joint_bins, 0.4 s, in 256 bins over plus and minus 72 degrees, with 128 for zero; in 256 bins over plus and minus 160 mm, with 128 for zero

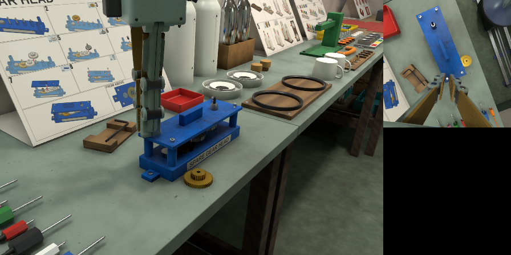R joints -26 62 84 0 35 145, 838 385 91, 0 0 -100, -87 49 0, 14. Torso joints 233. Base. Camera 464 774 331, 53 -73 -42, -80 -60 4

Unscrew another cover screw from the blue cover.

128 128 128 128 128 156 21 128 128 128 128
